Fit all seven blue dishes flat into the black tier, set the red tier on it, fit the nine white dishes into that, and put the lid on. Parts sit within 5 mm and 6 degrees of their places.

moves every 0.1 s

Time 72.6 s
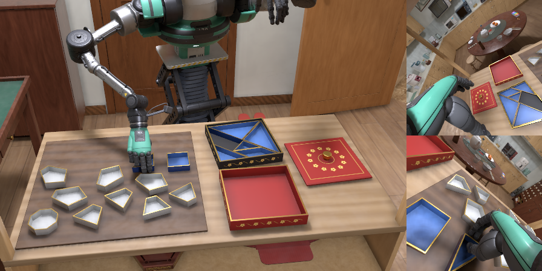C536 R454735527499600500513500401013t515533624i524561626m506561625r490540566l479539560e391660607 L552623587500600500464500593096t515512623i521394624m504394625r487393622l472396602e598625652

hold
hold
Rt500503500i500496500m500497500
Rt500505500i500494500m500495500
Rt500505500i500494500m500495500
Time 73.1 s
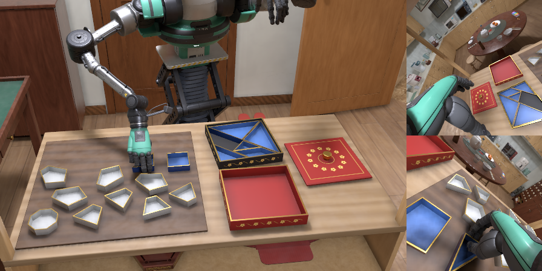C536 R454735527499600500513500401008t515535625i524558626m506558625r490540566l479539560e391660607 L552623587500600500464500593096t515512623i521394624m504394625r487393622l472396602e598625652

Rt500505500i500493500m500495500
Rt500505500m500495500
Rt500502500m500497500
Rt500508497i498494497m500497498r500500499l500500499
Rt501516493i497491496m499494496r500500497l501500497
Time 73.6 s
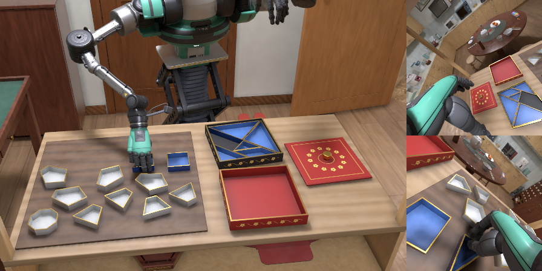C536 R454735527499600500513500401000t515539625i524552626m506553625r490540566l478539559e391660607 L552623587500600500464500593096t515512623i521394624m504394625r487393622l472396602e598625652

Rt502521491i497490495m499492495
Rr500500497l501501497
R500498500t503520492i498489496r500500497
R500491500r500500497l500500498
R500482500r500500497l500500498
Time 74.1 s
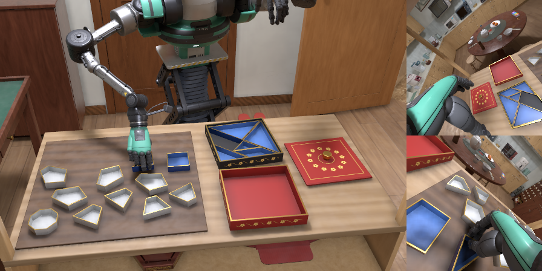C536 R454733527499600500513500401000t515540624i524552626m506553625r490540561l479540555e391660608 L552623587500600500464500593096t515512623i521394624m504394625r487393622l472396602e598625652

R502471502500499500500
R506464505500498500500r500501497l500501498
R520469513500492500500e498490500
R534481522500487500500e501493497
R543492528500483500500r500501499l500501498
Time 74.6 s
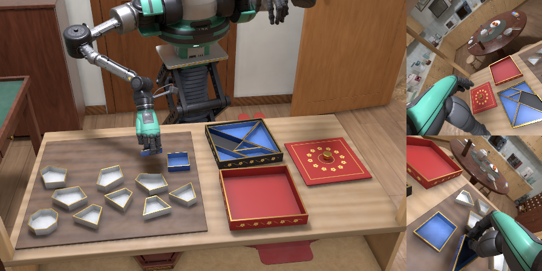C536 R463720533499600500526500403000t515540624i525551626m506553625r490541558l479541552e389656608 L552623587500600500464500593096t515512623i521394624m504394625r487393622l472396602e598625652

R546497530501482500500
R546499530501482500500
R546500531500483500500r499501499
R546500531500482500500
R546500530500482500500
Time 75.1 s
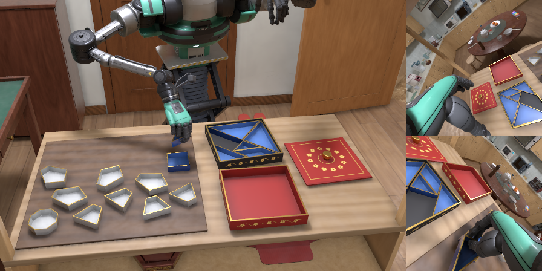C536 R487720549499600500555500417000t515540624i525551626m506553625r490542556l478542551e395659603 L552623587500600500464500593096t515512623i521394624m504394625r487393622l472396602e598625652

R546500530500482500500
R546500530500483500500e521504485
R546499530501483500500
R545499529501483500500
R539502526500484500500
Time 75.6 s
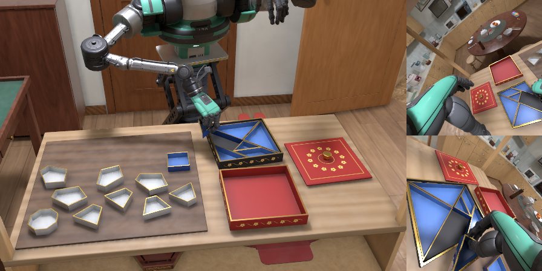C536 R511720565498600500578501438000t515540624i525551626m506553625r490542556l478542551e407662596 L552623587500600500464500593096t515512623i521394624m504394625r487393622l472396602e598625652

R532504521500487499500
R521507514500492499500
R510510508500496499500
R503508503
hold
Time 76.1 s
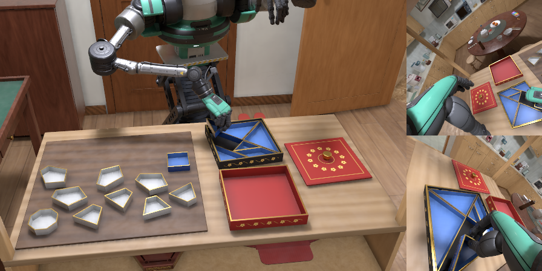C536 R518724570499600500584500446000t515540624i525551626m506553625r490542556l478542551e413665593 L552623587500600500464500593096t515512623i521394624m504394625r487393622l472396602e598625652

R500499499500500500500t504520492r500501499
hold
hold
R500502500500502501500
R500503500501505501500
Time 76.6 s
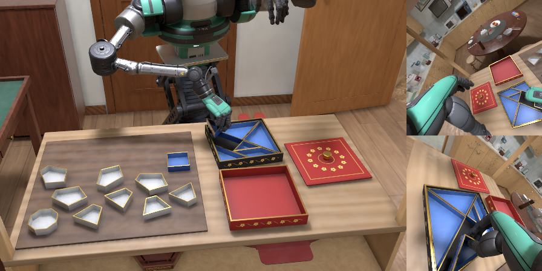C536 R518724570499600500584501446000t515540624i525552626m506553625r490543556l478542551e414666593 L552623587500600500464500593096t515512623i521394624m504394625r487393622l472396602e598625652

R500504500501506501500
R500504500501505502500
R501507500500503501500
R500510500e503501499
R499512500
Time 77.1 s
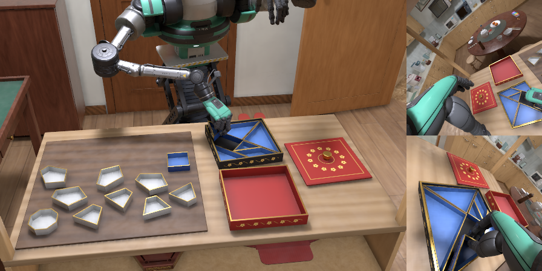C536 R518728570497600501580503440000t515540624i525552626m506553625r490543556l478542551e415667593 L552623587500600500464500593096t515512623i521394624m504394625r487393622l472396602e598625652

R499513500
R500514500
R500514500
R499510502
R497507503
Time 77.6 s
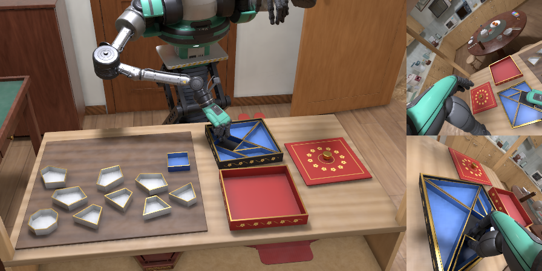C536 R518734570497600501580503440000t515540624i525552626m506553625r490543556l478542551e416669593 L552623587500600500464500593096t515512623i521394624m504394625r487393622l472396602e598625652

R497504503
R498502501
R499501500i496489495
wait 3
Rt502510496i499494498m500496498
Rt500499500i501500500m500499500
Ri500501500m500501500
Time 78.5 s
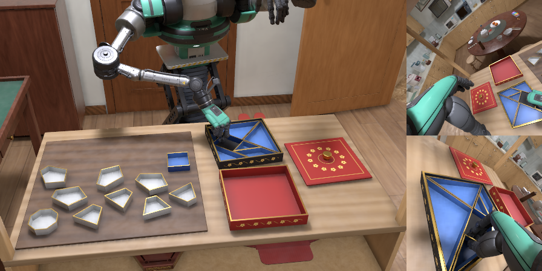C536 R518736570497600501580502440000t515538624i524553626m506554625r490543556l478542551e415670594 L552623587500600500464500593096t515512623i521394624m504394625r487393622l472396602e598625652

Rt500499500i499501500m500501500
Rt500498500i499502500m500502500
Rt500497500i500502500m500503500
Rt500495500i500508499m500506500r500499504l500499503
Ri500506499m500504500
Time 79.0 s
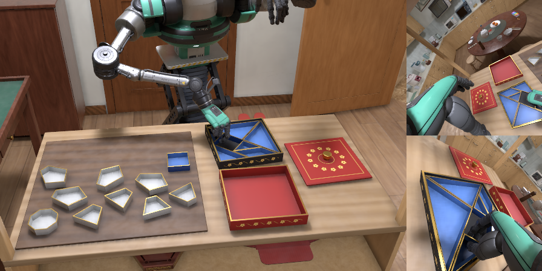C536 R517736570497600501580503440010t515534624i523559625m506560625r490542558l478541552e415670594 L552623587500600500464500593096t515512623i521394624m504394625r487393622l472396602e598625652

Rt500498500r500498507l501498506
Rl500499503
R500496501r500500503l500500503
R500488501r500500502l500500502
R499478499r500500502
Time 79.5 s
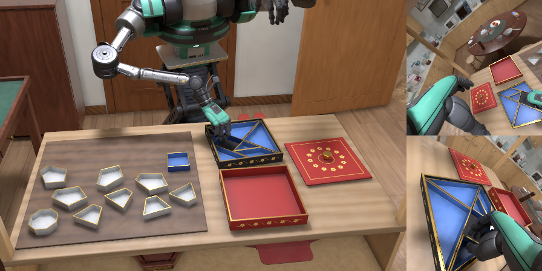C536 R517733570497600501580502440013t515533624i523561625m506561625r490541564l478540558e415669594 L552623587500600500464500593096t515512623i521394624m504394625r487393622l472396602e598625652

R497469497
R489470491500501500500r500500501l501500501
R477479480500502500500r500500501
R466490470500502499500e477486509
R462496466500503499500l500499501e475486511
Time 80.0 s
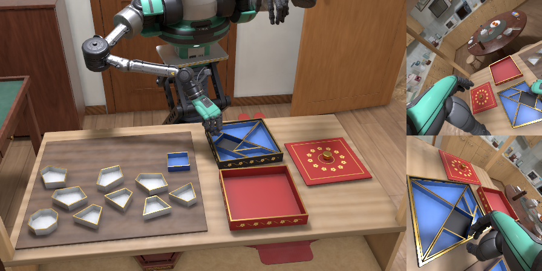C536 R509722563498600500579502438013t515533624i523561625m506561625r490541566l479540559e407663595 L552623587500600500464500593096t515512623i521394624m504394625r487393622l472396602e598625652

R461499466500503499500
R462500467500503499500
R462500467499503499500
R462500466499502499500
R465500468499502499500
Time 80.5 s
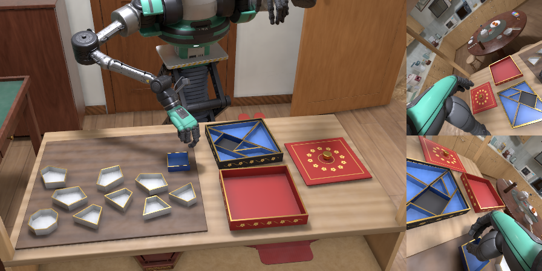C536 R487722543500600500575500434013t515533624i523561625m506561625r490540566l478539560e397659601 L552623587500600500464500593096t515512623i521394624m504394625r487393622l472396602e598625652

R469502472499502498500
R478505480499502499500
R487509489
R495509496
hold
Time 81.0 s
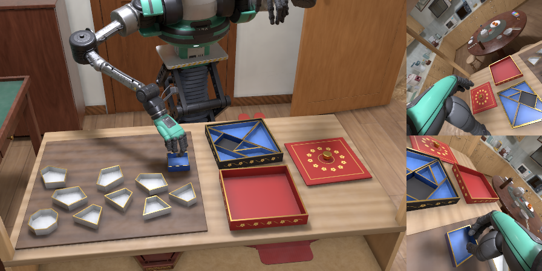C536 R479726536501600499574499433013t515533624i523561625m506561625r490540566l478539560e395659603 L552623587500600500464500593096t515512623i521394624m504394625r487393622l472396602e598625652

hold
hold
R501504500
R501510500
R501518500
R500522500
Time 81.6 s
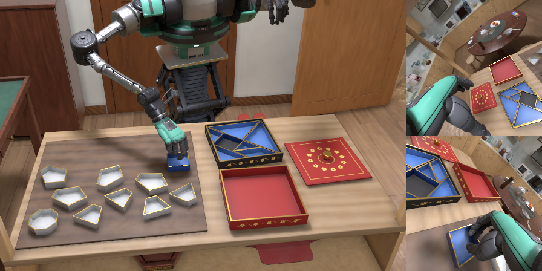C536 R480730536501600499574499433013t515533624i523561625m506561625r490540566l478539560e396661603 L552623587500600500464500593096t515512623i521394624m504394625r487393622l472396602e598625652

R500519500
R500512500
R500505500
hold
R500500500
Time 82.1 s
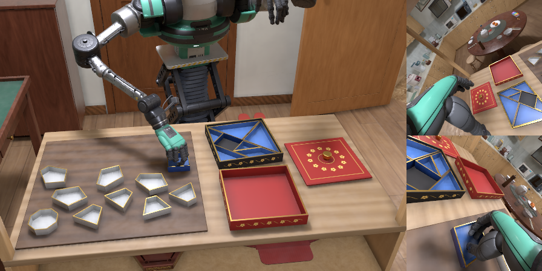C536 R480735536501600499574499433013t515533624i523561625m506560625r490540566l479539560e397663603 L552623587500600500464500593096t515512623i521394624m504394625r487393622l472396602e598625652

hold
Rt500492500i498508500m498492498
Rt500475500i497512501m498483491
Rt500474500i498519502m499484490
Ri499519501m501485489
Ri500519500m501490491
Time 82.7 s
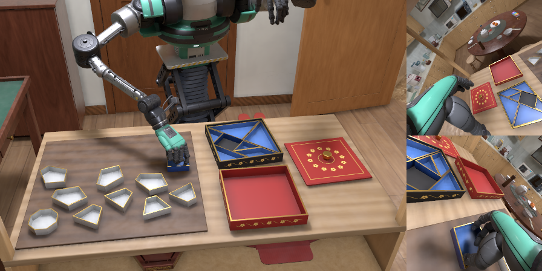C536 R480735536501600499574499433037t515509625i521580627m505542614r490540566l478539560e397663602 L552623587500600500464500593096t515512623i521394624m504394625r487393622l472396602e598625652

Rt500494499i500518498m500494492
Rt499490499i500519498m500497494
Rt499487498i500519497m500498494
Rt499483498i501519497m500499494
Rt499479498m500499495
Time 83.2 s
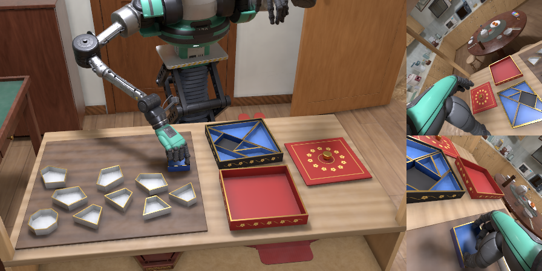C536 R480735536501600499574499433033t515512624i520585627m505534603r490540566l479539560e397663602 L552623587500600500464500593096t515512623i521394624m504394625r487393622l472396602e598625652

Rt499477498i502518497m500500494
hold
hold
R499500501
R499497501
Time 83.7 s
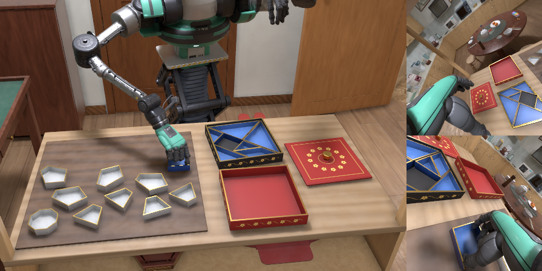C536 R480735536501600499574499433034t516510625i521584628m505534596r490540566l478539560e397663602 L552623587500600500464500593096t515512623i521394624m504394625r487393622l472396602e598625652

R500491500
R500484500e497492500
R500478500e496490501
R500473501e496490501
R500472500
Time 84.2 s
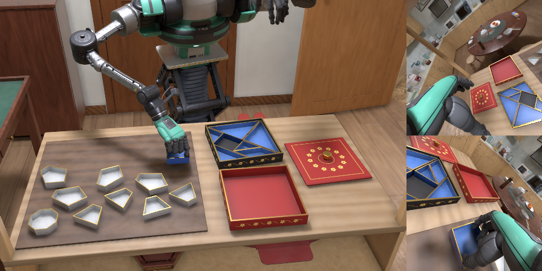C536 R479725536501600499574498433035t516509625i521584628m505534596r490540566l478539560e396659603 L552623587500600500464500593096t515512623i521394624m504394625r487393622l472396602e598625652

R500475500
R501484500
hold
R500499501
hold
R501499501
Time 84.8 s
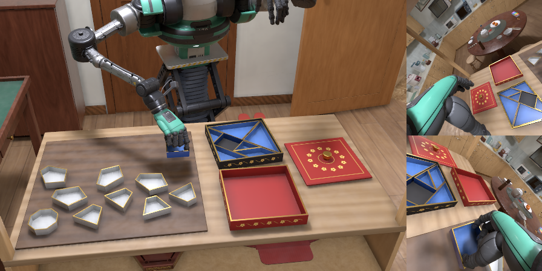C536 R480720536501600499574499433035t516509625i521584628m505534596r490540566l479539560e395657603 L552623587500600500464500593096t515512623i521394624m504394625r487393622l472396602e598625652

R507499504500502500500
R514499508500506500500
R523500514500510500500
R531501519500513500500
R537500522500516500500
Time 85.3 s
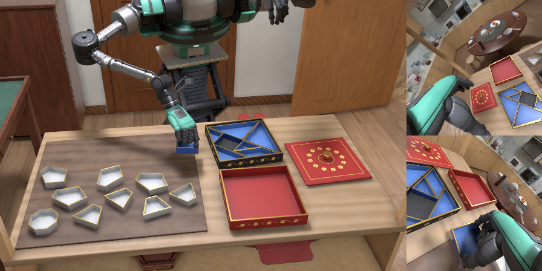C536 R490720542501600499563499422035t516509625i521584628m505534596r490540566l478539560e398659601 L552623587500600500464500593096t515512623i521394624m504394625r487393622l472396602e598625652

R542499524500519500500
R544499525500520500500e534510481
R544499526500519500500
R544499526500519500500
R543501526500519500500
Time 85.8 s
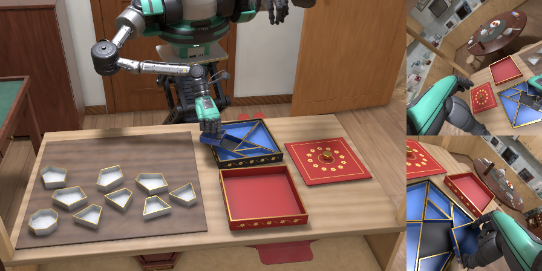C536 R513720555500600498532498405035t516509625i521584628m505534596r490540566l478539560e416665592 L552623587500600500464500593096t515512623i521394624m504394625r487393622l472396602e598625652

R538502522500517500500
R531504518500514500500e541509492
R520507512500510500500e528506496
R510510507500505500500e515505499
R503507502
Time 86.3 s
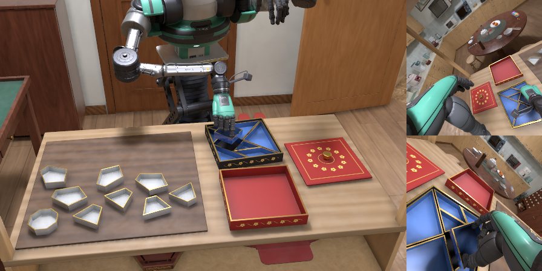C536 R524723562500600498514498401035t516509625i521584628m505534596r490540566l479539560e434670589 L552623587500600500464500593096t515512623i521394624m504394625r487393622l472396602e598625652

R501503501
hold
hold
R499502499502500498500
R498505498504500496500
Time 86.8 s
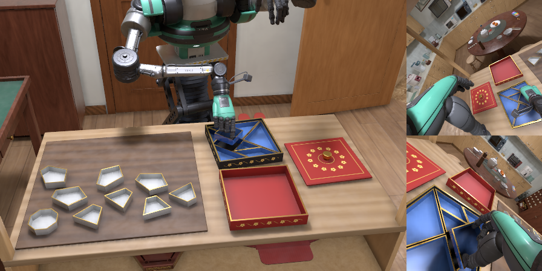C536 R524724562502600500514499401035t516509625i521584628m505534596r490540566l479539560e434670589 L552623587500600500464500593096t515512623i521394624m504394625r487393622l472396602e598625652

R498508498
R499509499501500498500
R500511500
R500513500
R500514500
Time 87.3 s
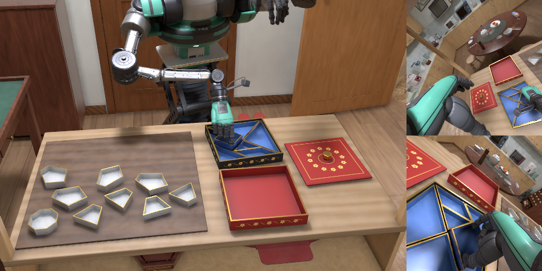C536 R524730562504600502514501401035t516509625i521584628m505534596r490540566l479539560e432673590 L552623587500600500464500593096t515512623i521394624m504394625r487393622l472396602e598625652

R500514500
R500511500
R500508500
R500504501
hold
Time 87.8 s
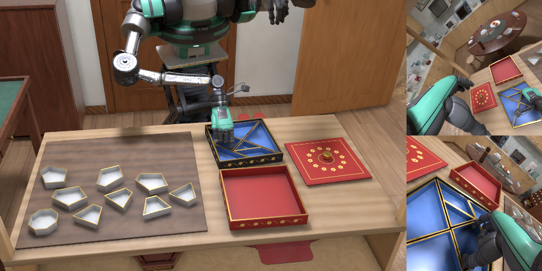C536 R524735562504600502515501401035t516509625i521584628m505534596r490540566l479539560e433675591 L552623587500600500464500593096t515512623i521394624m504394625r487393622l472396602e598625652

hold
hold
Rt499498500i503508498m501527529
R500498500t499503500i503502498
Rt499503499i502499498
R500497500t500504499i501493499
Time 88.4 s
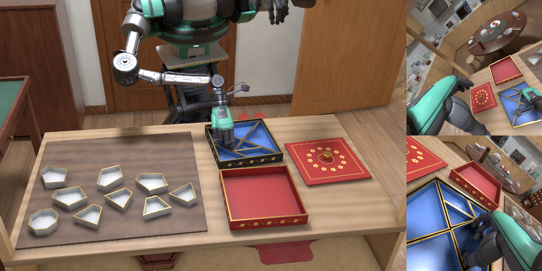C536 R524735562504600502515501401045t515512625i523585626m506559624r490540566l479539560e433675591 L552623587500600500464500593096t515512623i521394624m504394625r487393622l472396602e598625652

R500494500t500508500i500489500
R500488500t500511500i500488500
R500479500t500512500i500488500e499489496
R499471500t500512500i500488500
R500469500t500507498i500496499m500496498
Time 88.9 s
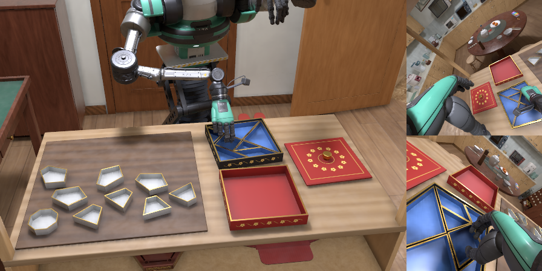C536 R524727562504600501515501401022t515527625i524567626m506561625r490540566l479539560e432671590 L552623587500600500464500593096t515512623i521394624m504394625r487393622l472396602e598625652

R500473501t502524492i498489497m499488495r500500498l501501498
R500483501t500503500i500496500m500501500r500499500l501500500
Rt499497502i501499501r500500501
Rt500498501i501500500m501502501r500500501
Rt502518492i498491496m500491496r500500497l500500498
